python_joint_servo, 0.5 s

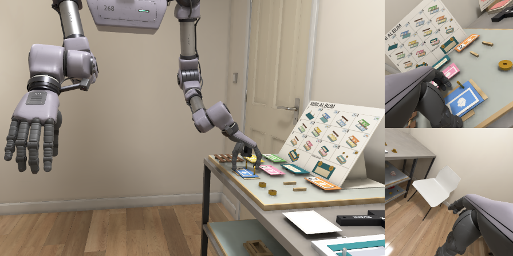R joints 21 -12 73 -14 -58 4, 606 -172 991, 0 0 -100, 100 0 0, 96, tips 15 -12 123, 26 105 124, 5 106 125, -16 106 122, -40 102 103. L joints -24 7 88 -34 -69 105, 231 425 847, -1 1 -100, -3 -100 -1, 69, tips 15 -5 125, 24 -88 125, 5 -89 125, -11 -40 66, -27 -38 59. Torso joints 749. Base. Camera 1258 -31 1154, -96 23 -15, 23 97 3
right.servo_j([0.368, -0.214, 1.279, -0.244, -1.008, 0.073])
right.gripper.move(0.096)
right.move_thumb(0.015, -0.012, 0.123)
right.move_index(0.026, 0.105, 0.124)
right.move_middle(0.005, 0.106, 0.125)
right.move_ring(-0.016, 0.106, 0.122)
right.move_little(-0.040, 0.102, 0.103)
left.servo_j([-0.411, 0.125, 1.531, -0.587, -1.202, 1.828])
left.gripper.move(0.069)
left.move_thumb(0.015, -0.005, 0.125)
left.move_index(0.024, -0.088, 0.125)
left.move_middle(0.005, -0.089, 0.125)
left.move_ring(-0.011, -0.040, 0.066)
left.move_little(-0.027, -0.038, 0.059)
torso.move(0.749)
base.move(0.000, 0.000, 0.000)

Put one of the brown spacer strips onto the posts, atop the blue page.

right.servo_j([0.367, -0.214, 1.279, -0.245, -1.008, 0.073])
left.servo_j([-0.447, 0.128, 1.616, -0.576, -1.246, 1.802])
left.gripper.move(0.054)
left.move_thumb(0.015, -0.012, 0.125)
left.move_index(0.023, -0.078, 0.125)
left.move_middle(0.005, -0.080, 0.125)
left.move_ring(-0.011, -0.040, 0.065)
